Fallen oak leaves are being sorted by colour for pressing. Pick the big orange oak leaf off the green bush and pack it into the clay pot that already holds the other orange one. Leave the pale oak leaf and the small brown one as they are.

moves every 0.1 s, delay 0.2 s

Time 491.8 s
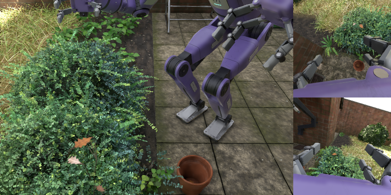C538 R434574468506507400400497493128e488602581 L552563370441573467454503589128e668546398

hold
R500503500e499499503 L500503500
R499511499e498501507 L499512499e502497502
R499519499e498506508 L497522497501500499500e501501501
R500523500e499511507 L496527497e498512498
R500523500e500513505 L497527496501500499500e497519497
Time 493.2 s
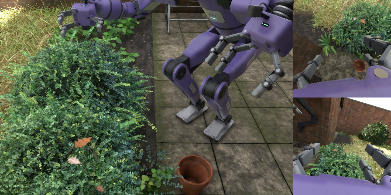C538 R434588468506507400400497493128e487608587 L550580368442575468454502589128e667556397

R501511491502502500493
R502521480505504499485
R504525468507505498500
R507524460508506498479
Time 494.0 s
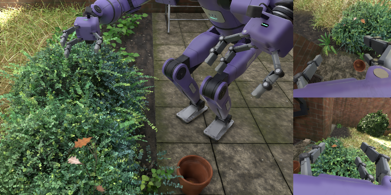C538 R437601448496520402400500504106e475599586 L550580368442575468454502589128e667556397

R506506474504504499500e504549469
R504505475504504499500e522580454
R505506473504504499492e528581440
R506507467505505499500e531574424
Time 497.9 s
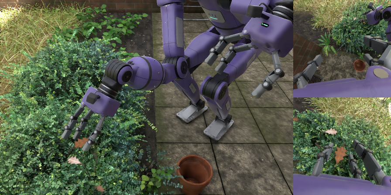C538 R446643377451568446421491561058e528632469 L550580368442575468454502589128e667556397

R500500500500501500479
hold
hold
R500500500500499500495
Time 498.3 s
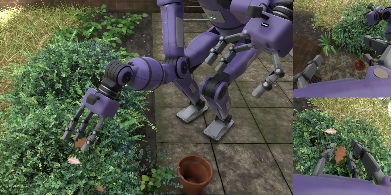C538 R446643377450568446422491562043e528632470 L550580368442575468454502589128e667556397

hold
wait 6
R501500499
hold
hold
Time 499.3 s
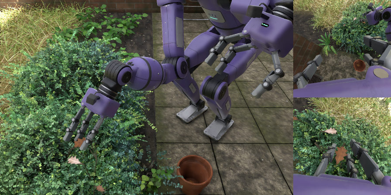C538 R446643377451568446421491561040e528632470 L550580368442575468454502589128e667556397

R500498500
R501492501
R503486501
R505482500500496502500
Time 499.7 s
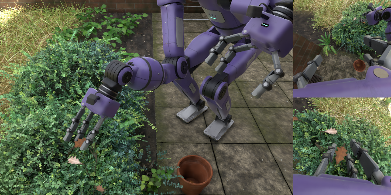C538 R446643377451568446421491561040e528632469 L550580368442575468454502589128e667556397

R505482500499491504500
R506484501499487506500
R508486501499484507500
R509487501499484507500e487510516
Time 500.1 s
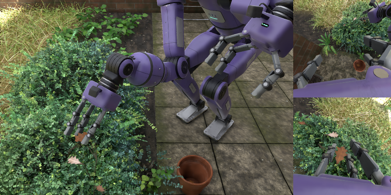C538 R448636377452566442418489556040e528632469 L550580368442575468454502589128e667556397

R511488502499484506500
R513490502500483506500
R513491502501483507500
R515493503501483507500
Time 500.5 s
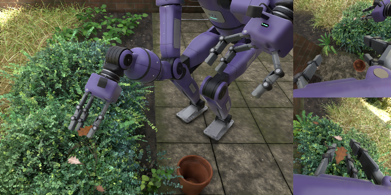C538 R452630378461561431408480535040e523636476 L550580368442575468454502589128e667556397

R516495503501483507500
R517496504501484507500e485506515
R519498504502484506500
R521500505503483506500
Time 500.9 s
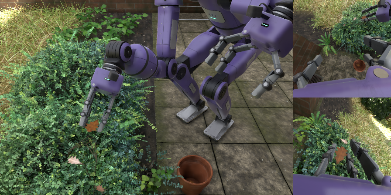C538 R459626379473558423405469510040e518639482 L550580368442575468454502589128e667556397

R523500505503483506500
R523503506504484506500
R525505506504484507500
R526506506504484507500
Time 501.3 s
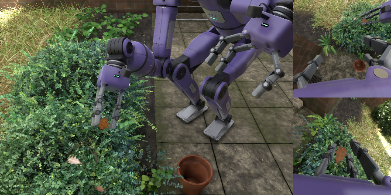C538 R468626382487559420410460485040e512641487 L550580368442575468454502589128e667556397

R528508506505484506500e489501510
R529510507506484506500
R530512508506484506500
R531514509506484506500
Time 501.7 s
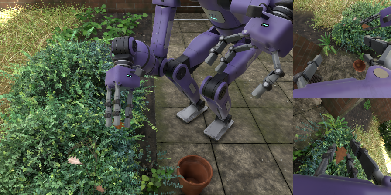C538 R480629385500564423421452461040e508642492 L550580368442575468454502589128e667556397

R532517509506484506500
R533519509507484506500
R534520509507485505500
R534522510507485505500e496501506
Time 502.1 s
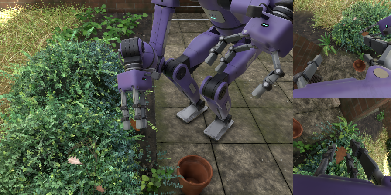C538 R494635389511571430439450439040e506642496 L550580368442575468454502589128e667556397

R534524510507485506500
R534527510508485506500
R534528510508485506500
R533530510507484506500
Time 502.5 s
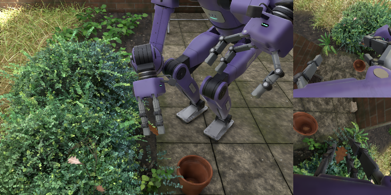C538 R509645393519579442460452422040e505643499 L550580368442575468454502589128e667556397

R533532511507484506500
R532534510508485506500
R530536509508486506500e499499497
R528538509507485506500
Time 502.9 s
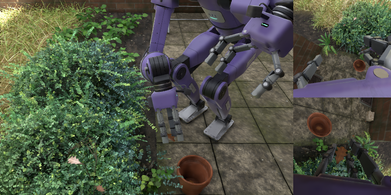C538 R525659398523587457485459410040e506643500 L550580368442575468454502589128e667556397

R527539509507485506500
R525541508507485506500
R522543507506486507500
R519544507506486508500e502498490
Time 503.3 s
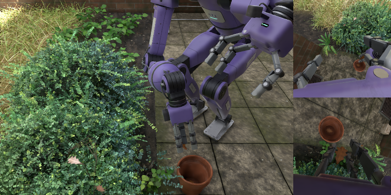C538 R537676402522594472510470405040e507643498 L550580368442575468454502589128e667556397

R516543506505486508500e502497487
R511537504504488506500e503497489
R507528502503491505500
R504518502502495503500
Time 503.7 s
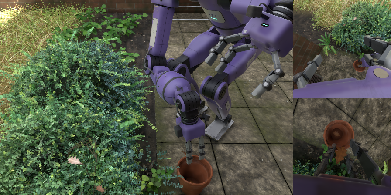C538 R546696405514598486534482408040e508642493 L550580368442575468454502589128e667556397

R502510501501497502500
R501504500
hold
hold
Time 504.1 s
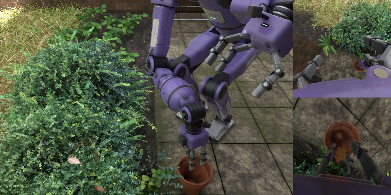C538 R548705406510599491544487411040e510641490 L550580368442575468454502589128e667556397

R502513501
R504526501
R504535501
R504539500499499499500
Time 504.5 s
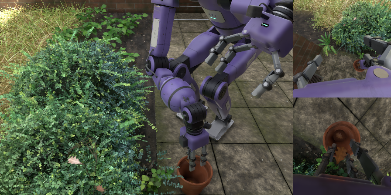C538 R549707406510599491544487411040e511641490 L550580368442575468454502589128e667556397

R504541499e507498493
R503540498e508497489
R502535498
R502529499
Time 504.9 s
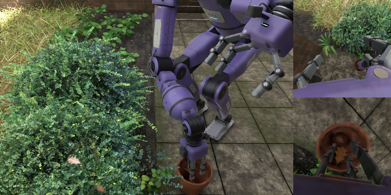C538 R551724406510599491545487411040e515641488 L550580368442575468454502589128e667556397

R502522499
R501516499
R500508499
hold
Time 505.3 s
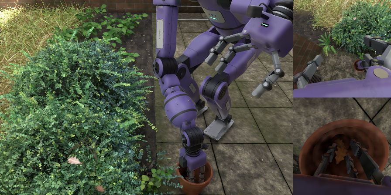C538 R551738405511599491545487412040e520639482 L550580368442575468454502589128e667556397

hold
R501500501500500500510
R501500501500500500508
R501500500
hold
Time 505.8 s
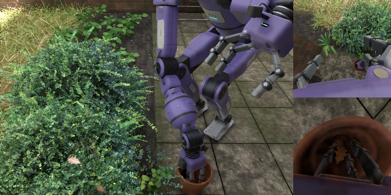C538 R551740405510599490545486411040e520639482 L550580368442575468454502589128e667556397

R501498499
R501488500
R500477500
R498465501e486504513
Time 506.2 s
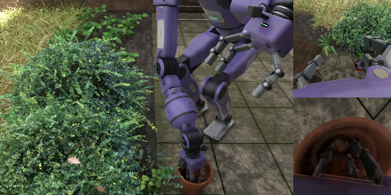C538 R551740405510599490545487411047e520639482 L550580368442575468454502589128e667556397

R497456503e483504514
R497453504e485504513
R497453504500500499540e487503512
R496453504497500496540e485504516
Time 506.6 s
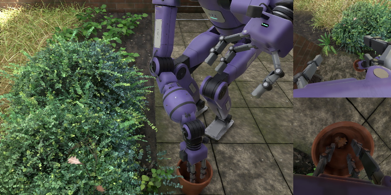C538 R551725406510599490545486412048e515641488 L550580368442575468454502589128e667556397

R495453505494500493540e483504522
R493455506491500490540e481504528
R492457506490500489540e482503531
R492464507491500490540e485502527
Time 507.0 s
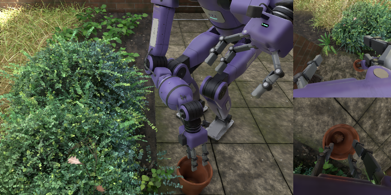C538 R549704408516597484543478413065e508643496 L550580368442575468454502589128e667556397

R494472506493500492534
R496485503
R498495500499500499500
hold
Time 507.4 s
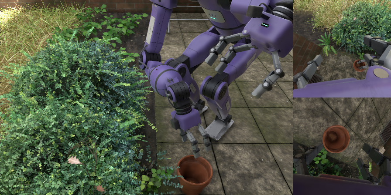C538 R546687411530591471539460417126e501644508 L550580368442575468454502589128e667556397

hold
hold
hold
hold
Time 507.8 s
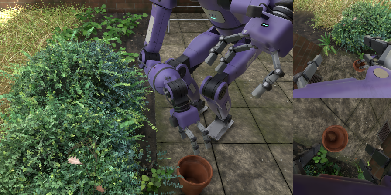C538 R546686411531590470538459417127e501644508 L550580368442575468454502589128e667556397

hold
hold
hold
hold
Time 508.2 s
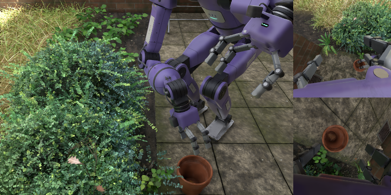C538 R546686411531590470538459417127e501644508 L550580368442575468454502589128e667556397

hold
hold
hold
hold
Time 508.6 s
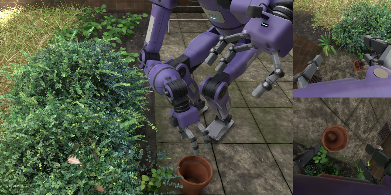C538 R546686411531590470538459417127e501644508 L550580368442575468454502589128e667556397

done
